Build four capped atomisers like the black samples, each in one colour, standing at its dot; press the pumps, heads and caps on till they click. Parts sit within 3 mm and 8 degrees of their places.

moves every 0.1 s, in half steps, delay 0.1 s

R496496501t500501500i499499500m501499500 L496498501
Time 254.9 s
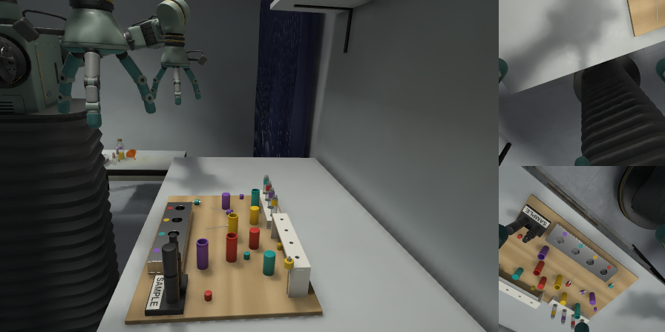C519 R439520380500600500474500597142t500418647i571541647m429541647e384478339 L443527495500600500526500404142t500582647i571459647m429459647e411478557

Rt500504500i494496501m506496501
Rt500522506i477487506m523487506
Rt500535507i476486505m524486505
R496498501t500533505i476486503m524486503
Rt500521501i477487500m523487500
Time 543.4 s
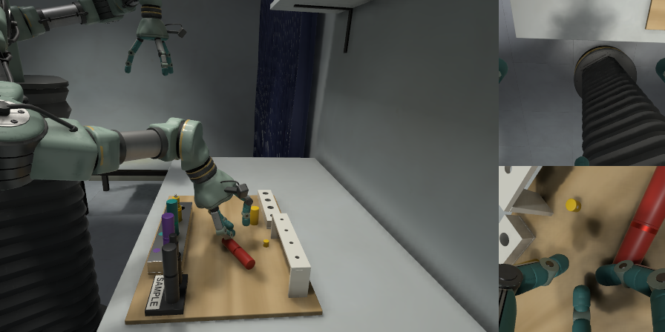C519 R495587404544588516417547469028t500477647i513516639m480511647e423524342 L424508507500600500561500421142t500582647i571459647m429459647e371458552

R493512498i503507505
R493504498i504506505
R494494500i507507505
R497478499501500504500i510510506
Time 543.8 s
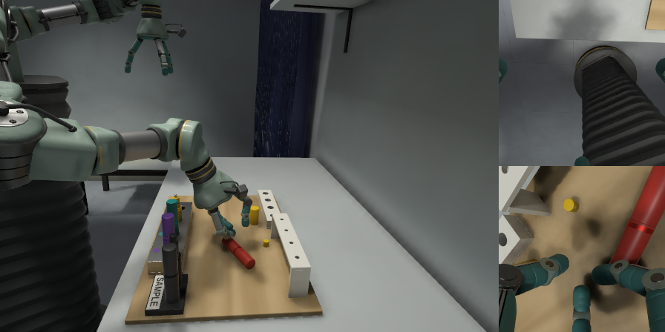C519 R495587404544588516417547469026t500477647i512513640m480511647e422524342 L424508507500600500561500421142t500582647i571459647m429459647e371458552

R499464496499500509500i512512506
R500458494495500519500i514512505
R502458493492500524500i507502503
R501466491491500527500i499492500
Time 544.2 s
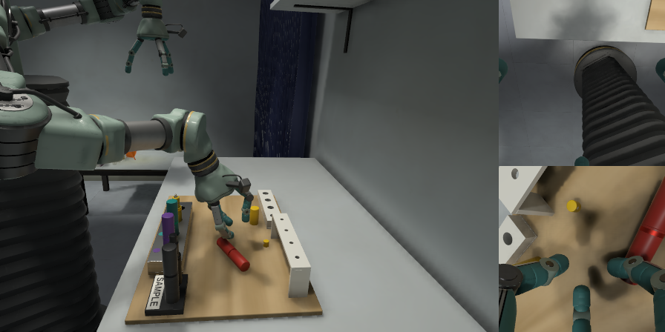C519 R495583403539591514415542469038t500477647i524525647m480511647e425520342 L424508507500600500561500421142t500582647i571459647m429459647e371458552

R499474492492500524500i495489499
R500480494495500519500i495490499
R499486496496500512500
Ri498497500
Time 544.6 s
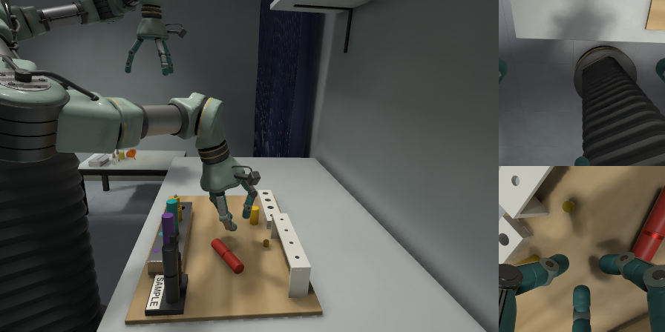C519 R495580402527596511410529467031t500477647i521514646m480511647e430516344 L424508507500600500561500421142t500582647i571459647m429459647e370458552

hold
R497496499498500501500
hold
hold
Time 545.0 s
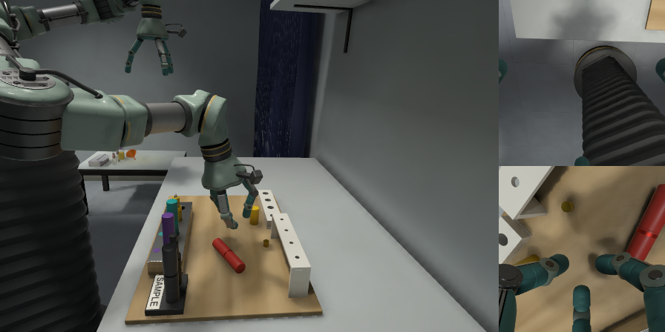C519 R495579402525596510410527467030t500477647i520512646m480511647e431515345 L424508507500600500561500421142t500582647i571459647m429459647e370458552

hold
R496496500
R497496497501498502500t500494500i505502500m495503500
R497494486498496505500t500492500i507504500m493504500
R497494469495492508500
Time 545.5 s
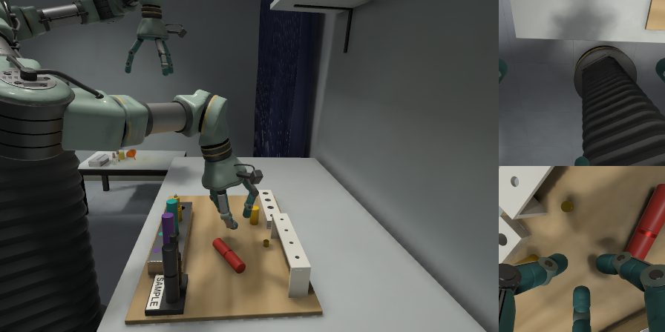C519 R495579402525596510410527467035t500474647i522513646m478512647e431515345 L424508507500600500561500421142t500582647i571459647m429459647e370458552

R495500442489484517500i504502500
R495506419486478525500
R494514401484474530500
R495516403484474532500
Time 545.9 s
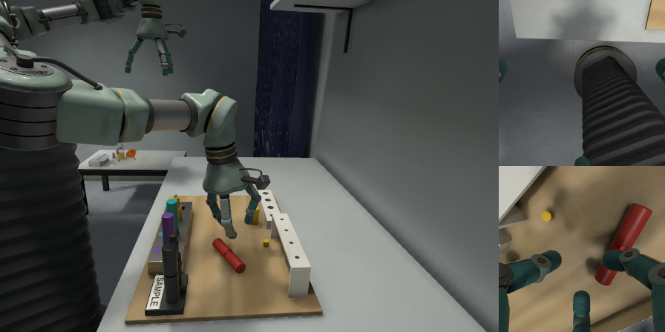C519 R494580393515599506411517458046t500469647i527515646m473515647e432512344 L424508507500600500561500421142t500582647i571459647m429459647e370458552

R496514418487478527500
R497510441490484519500
R495506465494490511500
hold
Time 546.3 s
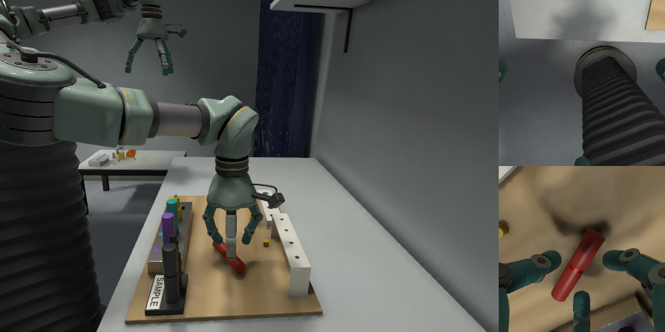C519 R494583381501600501415501448046t500469647i527516646m473515647e433511344 L424508507500600500561500421142t500582647i571459647m429459647e370458552

hold
hold
R497496499500500500500
hold
hold
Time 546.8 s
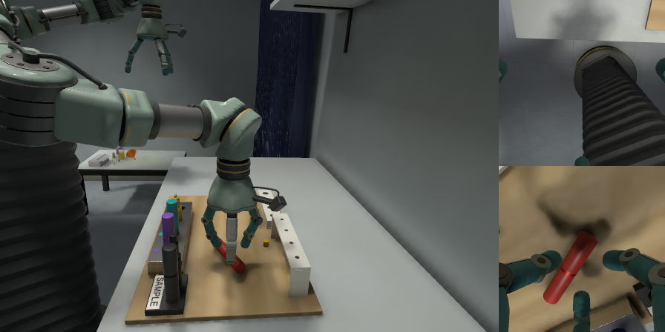C519 R494583379499600500416499446046t500469647i527516646m473515647e433511345 L424508507500600500561500421142t500582647i571459647m429459647e370458552

R496502501
R496510501
R498526501
R497536499499500498500e496540517
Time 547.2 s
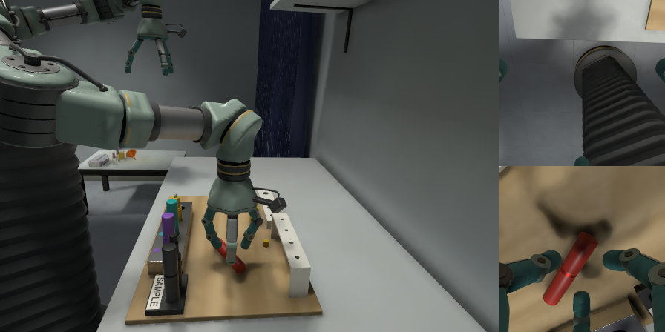C519 R494584379499600500416499446046t500469647i527516646m473515647e433511345 L424508507500600500561500421142t500582647i571459647m429459647e370458552

R497538499
R496530500
R496518500
hold
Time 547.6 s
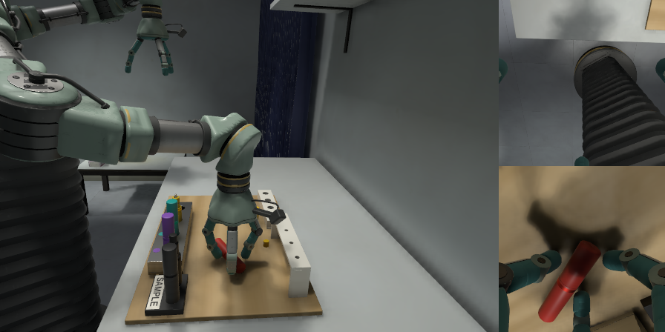C519 R494590379500600500416500446046t500469647i527516646m473515647e432516347 L424508507500600500561500421142t500582647i571459647m429459647e370458552

hold
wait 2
Rt500506500i496498500m505498500
hold
Rt500506500i496498500m505497500
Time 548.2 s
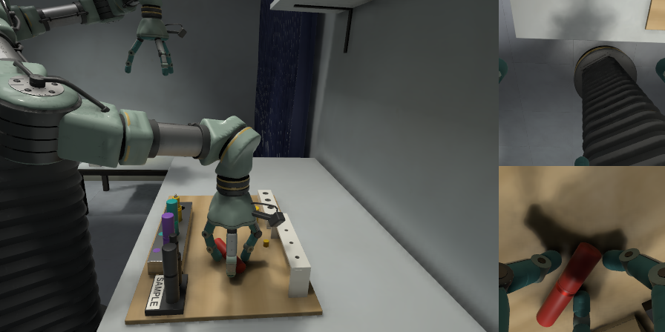C519 R494591379500600500416500446044t500470647i526515646m474515647e432517347 L424508507500600500561500421142t500582647i571459647m429459647e370458552

Rt500506500i496498500m505497500
Rt500506500i496498500m505497500
Rt500501500i496497500m501499500
Rt500500499i496497500
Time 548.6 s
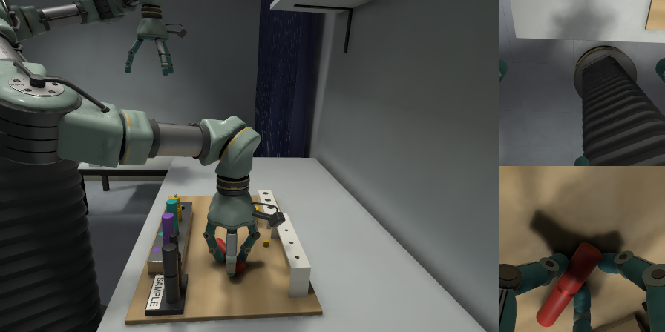C519 R494591379500600500416500446032t500477648i522513647m479512647e432517347 L424508507500600500561500421142t500582647i571459647m429459647e370458552

Ri495497500
Ri495496499
Ri494496499
Ri494496499
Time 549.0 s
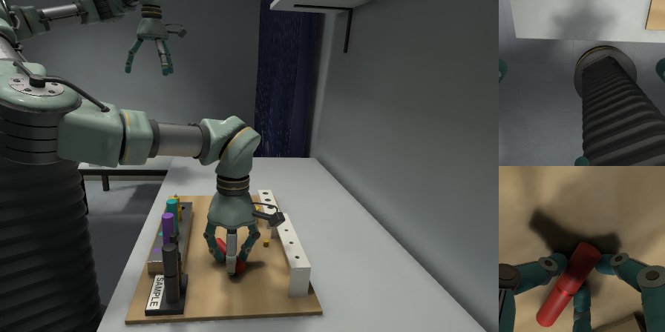C519 R494591379500600500416500446031t500476647i519512647m479512647e432517347 L424508507500600500561500421142t500582647i571459647m429459647e370458552

Rt500508497i493495496m508495496
Rt500514494i486491492m516491492
Rt500519492i482487488m520488489
R496488501t500518492m514490493
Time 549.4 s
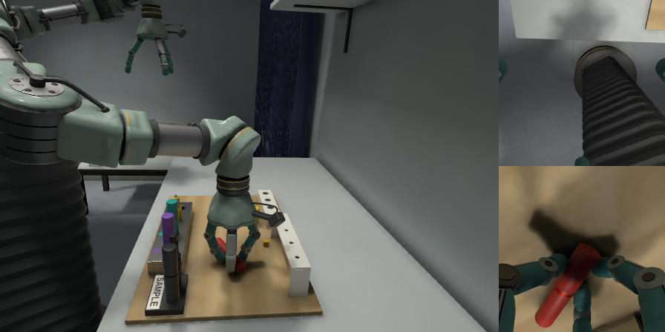C519 R494591379500600500416500446024t500477647i514511646m484510645e432517347 L424508507500600500561500421142t500582647i571459647m429459647e370458552

R496474501t500519491i489487492m508490495
R494450511498494488500t500518492i492487493m505491496
R487426528491486471500i492486493m505490496
R478408549487478454500
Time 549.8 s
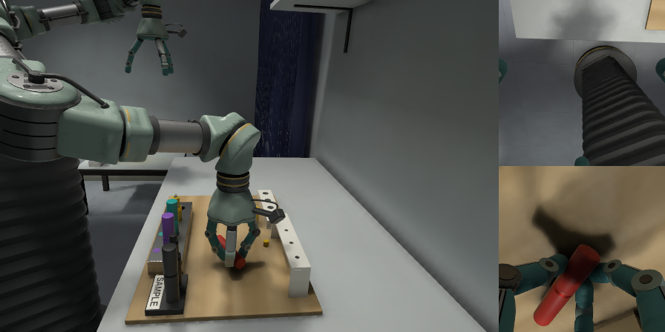C519 R494588380501600499416500446017t500477647i509509644m489509643e432515346 L424508507500600500561500421142t500582647i571459647m429459647e370458552

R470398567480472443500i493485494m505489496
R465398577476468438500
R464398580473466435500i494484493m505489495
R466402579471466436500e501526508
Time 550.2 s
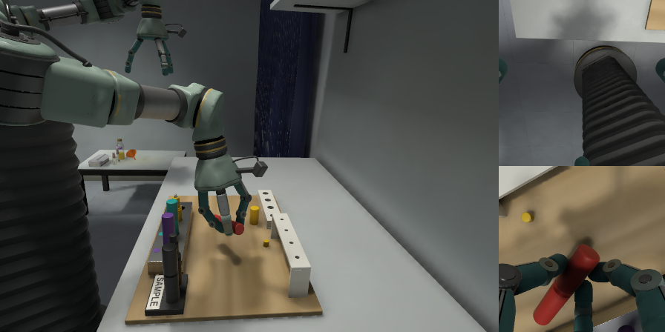C519 R492575387527596491426515435018t500476647i510509644m489508644e431503340 L424508507500600500561500421142t500582647i571459647m429459647e370458552

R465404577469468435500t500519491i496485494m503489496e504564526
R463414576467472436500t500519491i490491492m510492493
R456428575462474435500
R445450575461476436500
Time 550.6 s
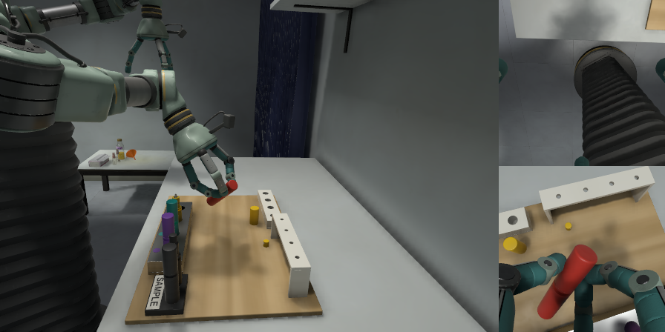C519 R488560399559579484445525420014t500475647i506507642m492507642e431508342 L424508507500600500561500421142t500582647i571459647m429459647e371458552

R430474576457478437500
R415502575456482435500t500518492i493490494
R401528572454484436500e430668591
R390548570453488439500e413656587
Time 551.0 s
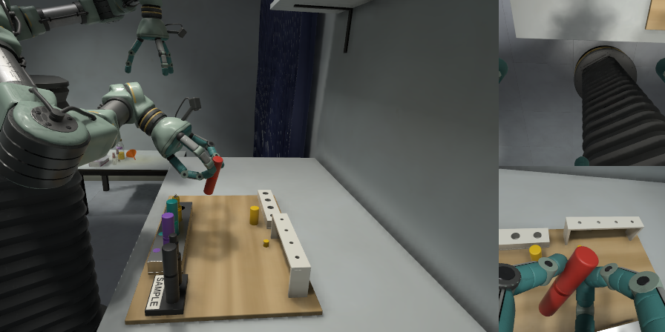C519 R480554410583551478464521409014t500476647i505508641m493508642e429530353 L424508507500600500561500421142t500582647i571459647m429459647e371458552

R384560566451492439500e404636579
R392556559456494446500e413606570
R413544546464494456500i494489494m507491494e428576553
R440526534476496471500
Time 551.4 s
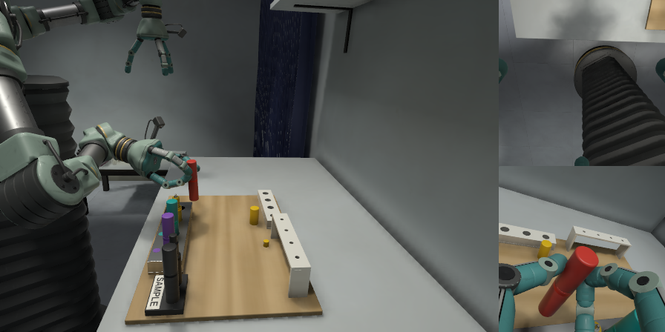C519 R464562420595517474473507404014t500476647i505508641m493508642e415553365 L424508507500600500561500421142t500582647i571459647m429459647e371458552

R466514517
R484504508
hold
hold
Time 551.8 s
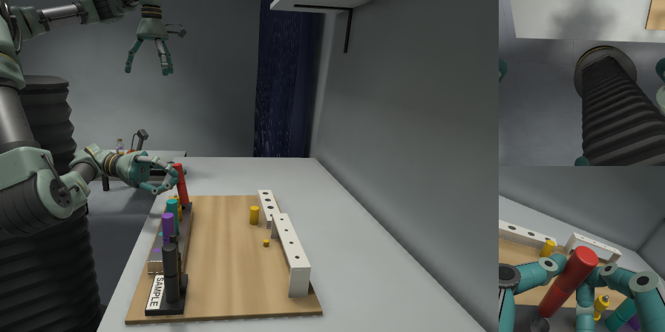C519 R457565424597502475475500403013t500476647i505508641m493508642e409559370 L424508507500600500561500421142t500582647i571459647m429459647e371458552

hold
R497496499501500502500m506490495
R497496499502500506500
R499498498504500511500e490502495
R500500496505500518500
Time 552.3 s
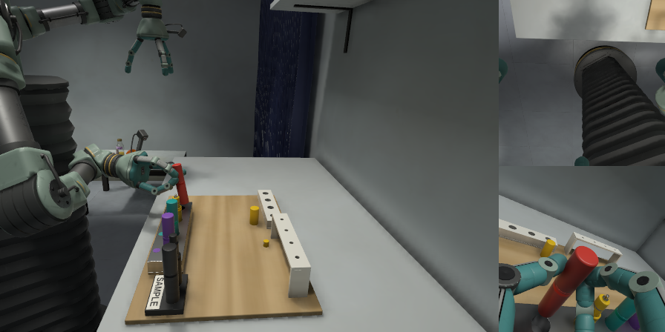C519 R457565424597503475475500403013t500476647i505508641m493508642e409559370 L424508507500600500561500421142t500582647i571459647m429459647e371458552

R500502496507500523500e478506493
R500502496507500525500
R499504498508500521500i495488494
R497506499506500515500
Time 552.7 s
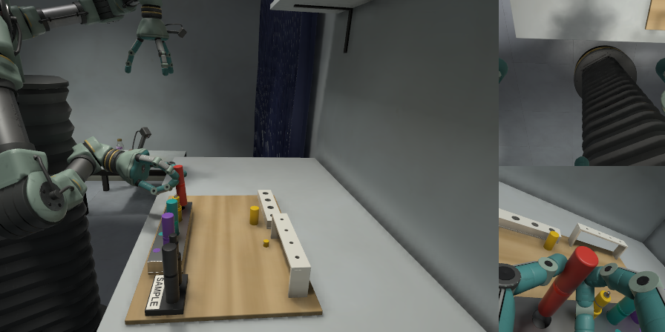C519 R458566424596514475475501403013t500476647i505508641m493508642e406559368 L424508507500600500561500421142t500582647i571459647m429459647e371458552

hold
hold
hold
hold
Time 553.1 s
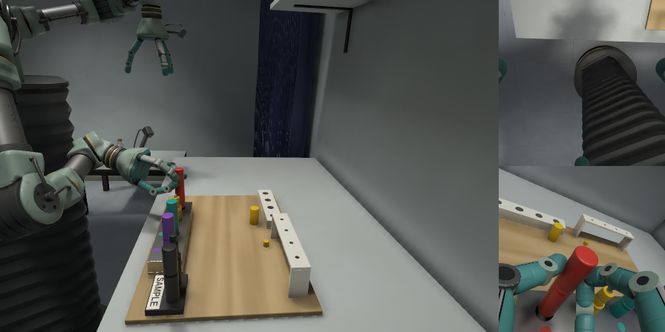C519 R458567423595521476475502403013t500476647i505508641m493508642e405560368 L424508507500600500561500421142t500582647i571459647m429459647e371458552

R497498499
R497500499
R497502499501500502500
R497506499
R498508501
R496510501
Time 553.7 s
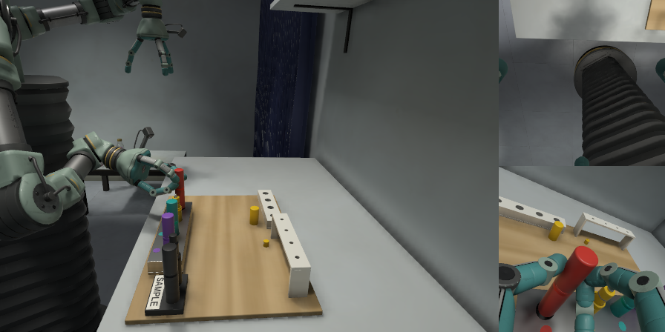C519 R458568423595522476475502403013t500476647i505508641m493508642e405559368 L424508507500600500561500421142t500582647i571459647m429459647e371458552

R496512501
R496512501
R497512499
R497512499i495487495m506489495
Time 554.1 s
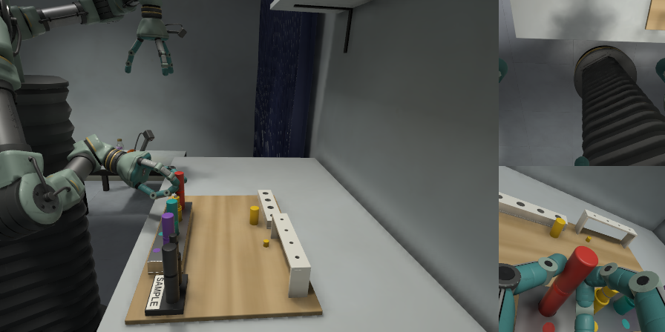C519 R458570423594522476475502403013t500476647i505508641m493508642e405560368 L424508507500600500561500421142t500582647i571459647m429459647e371458552

R497512499
R496512501
R496512501
R496512501
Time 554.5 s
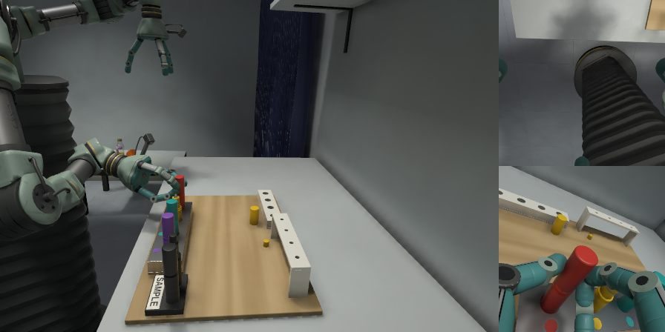C519 R458573423595522476475502403013t500476647i505508642m493508642e405560367 L424508507500600500561500421142t500582647i571459647m429459647e371458552

R498510501
R498506501
hold
hold
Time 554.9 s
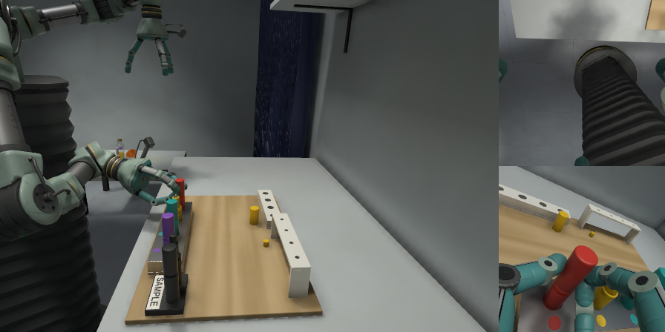C519 R458575423595522476475502403013t500476647i505508642m493508642e405560368 L424508507500600500561500421142t500582647i571459647m429459647e371458552

hold
Rt500510496i497494497m503495497
Rt500501500i499500500m500500501
Rt500499500i501501500m499501500
Rt500498500i502501500m497501500
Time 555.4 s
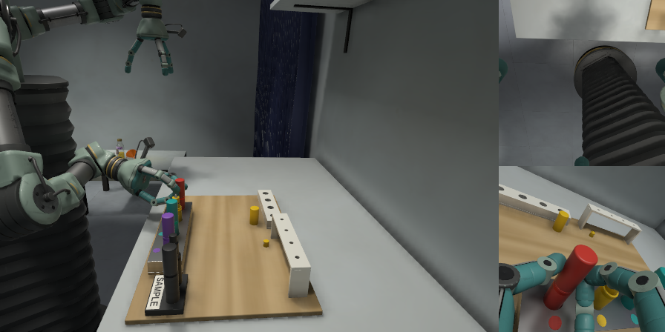C519 R458575423595522476475502403015t500474647i506508642m493508642e405560368 L424508507500600500561500421142t500582647i571459647m429459647e371458552

Rt500497500i503501500m496501500
R497498499t500493499i513506502m489505502
Rt500491499i519508503m484507503
R496496500500500500500t500495499i517506503m485506503
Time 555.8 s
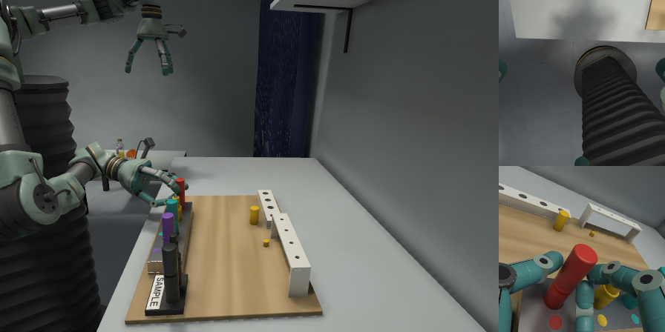C519 R458575423594522476475502403024t500470647i510510643m488510643e405560368 L424508507500600500561500421142t500582647i571459647m429459647e371458552

Rt500501500i511503502
Rt500502500m494502501
R498498501t500502500i503501501m497501501
R498498501
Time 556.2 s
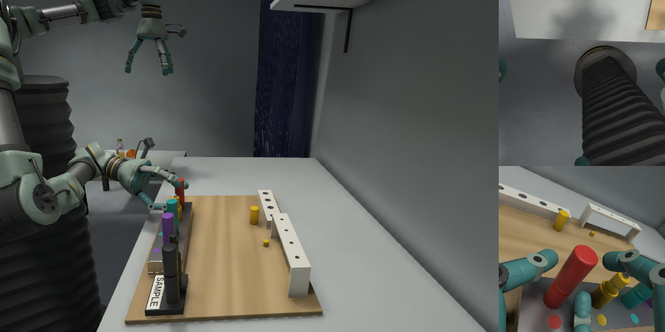C519 R458575423594522476475502403048t500467647i527516646m473516646e405560367 L424508507500600500561500421142t500582647i571459647m429459647e371458552

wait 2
R492496501
R484492504
R472488506
R463476510
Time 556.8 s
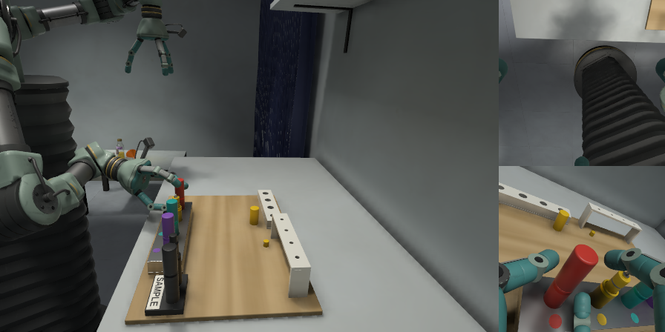C519 R457575423594522476475502403049t500467647i528517647m472517646e404560368 L424508507500600500561500421142t500582647i571459647m429459647e371458552

R460446509e465522515
R467412508e461526521
R492386507503500501500e479522529
R524380506503500503500
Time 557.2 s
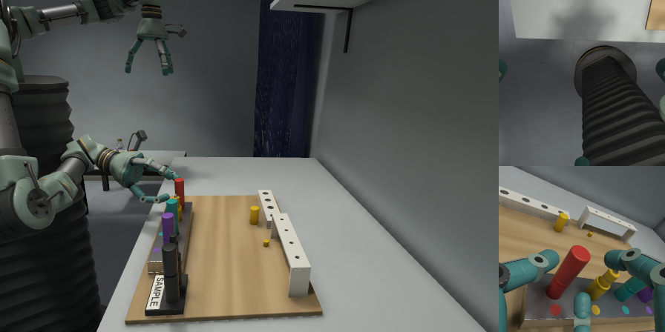C519 R452569425594523476475502403049t500467647i528517647m472517646e400563369 L424508507500600500561500421142t500582647i571459647m429459647e371458552

R569406508507500506500
R605438511512500508500
R631468506521502516500
R640486496530502523500e588454496
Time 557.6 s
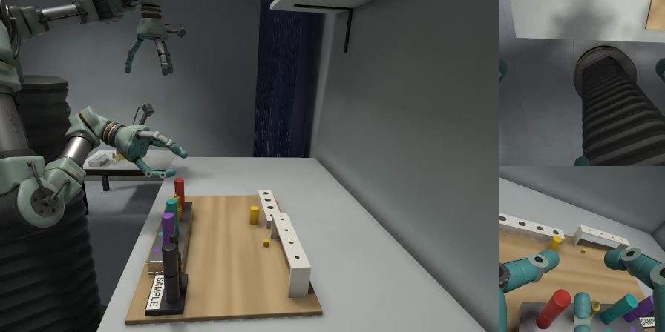C519 R459554426594526477475504403049t500467647i528517647m472517646e403564374 L424508507500600500561500421142t500582647i571459647m429459647e371458552

R634498476541504534500e579448478
R622504460551506543500e565444462
R602508448557508549500e548450458
R587510441560512552500
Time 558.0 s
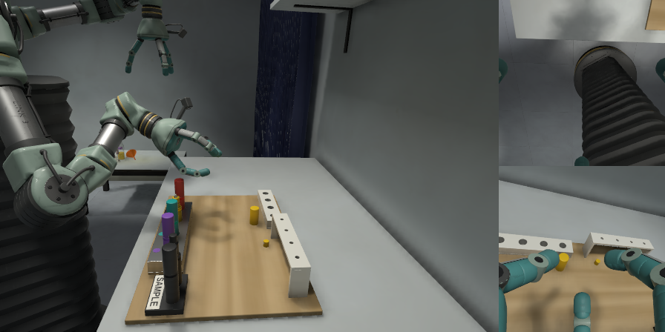C519 R481554424588544481471517406049t500467647i528517647m472517646e415557372 L424508507500600500561500421142t500582647i571459647m429459647e371458552

R575512437559514553500
R565512435557516555500
R560514432556518556500e530456467
R559518430554520557500e530456473
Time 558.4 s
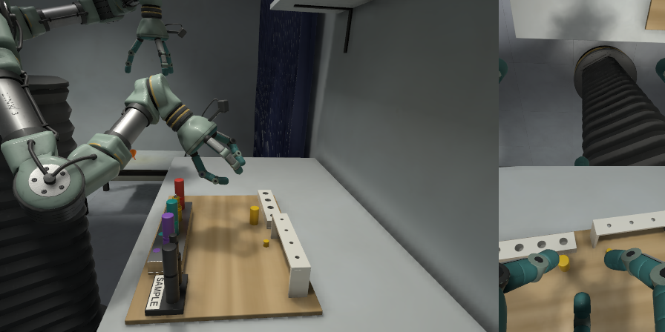C519 R493557415571570493457535417049t500467647i528517647m472517646e420550366 L424508507500600500561500421142t500582647i571459647m429459647e371458552

R559526430552522557500e535458485
R559536430548524559500e540458493
R559556435542522555500e540470510
R553572441536520548500e537482524
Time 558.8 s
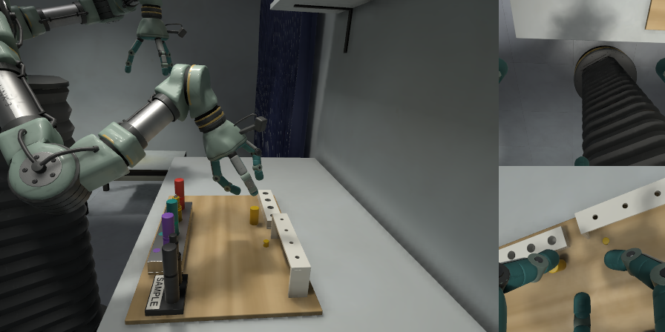C519 R503562404547588508437540433049t500467647i528517647m472517646e425543362 L424508507500600500561500421142t500582647i571459647m429459647e371458552

R537574458524514534500
R522564474
R508542488
R500522496
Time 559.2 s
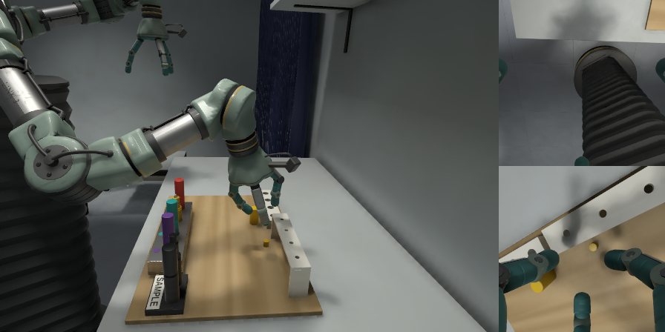C519 R509573397528594520423534446049t500467647i528517647m472517646e429541365 L424508507500600500561500421142t500582647i571459647m429459647e370458552

hold
hold
hold
hold
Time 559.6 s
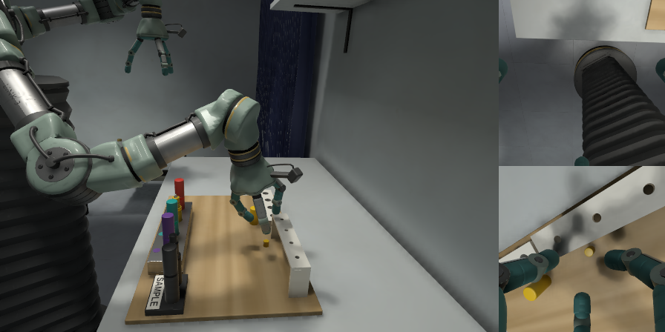C519 R510577396527594520423534446049t500467647i528517647m472517646e429542365 L424508507500600500561500421142t500582647i571459647m429459647e370458552

Rt500476500i492495500m508495500
Rt500475501
Rt500472499
Rt500472495
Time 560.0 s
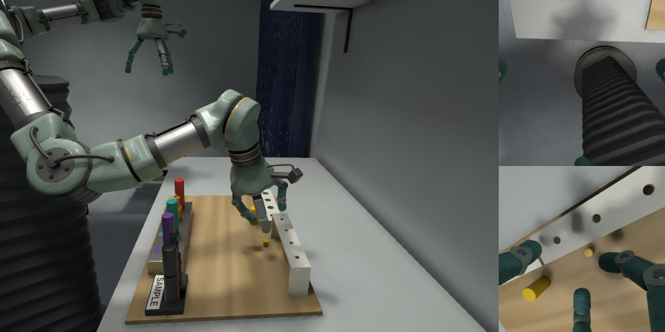C519 R510577396527594520423534446054t500446647i522513647m478513647e429542365 L424508507500600500561500421142t500582647i571459647m429459647e371458552

Rt500472492
Rt500477493
Rt500485495
Rt500490497
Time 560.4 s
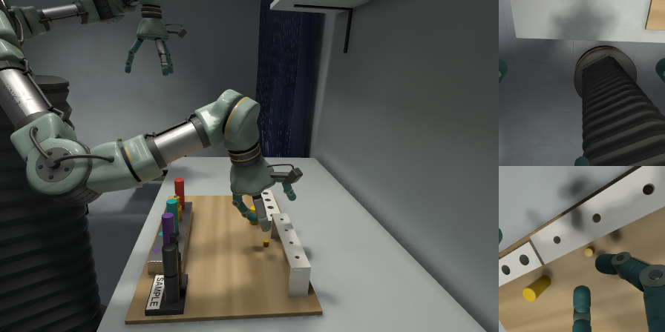C519 R510577396528594520423534446073t500414640i520512647m480512646e429542365 L424508507500600500561500421142t500582647i571459647m429459647e370458552

Rt500491497
Rt500492497
Rt500492496
Rt500492496
